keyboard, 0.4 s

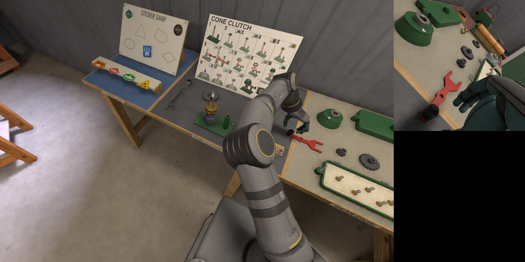R 377 566 394, 0 100 1, 88 0 -48, 36, tips 13 15 104, 18 64 105, 4 64 105. Base. Camera 1459, 0 83 55, 100 0 0

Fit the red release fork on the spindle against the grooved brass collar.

> d3 f4 w1 x1
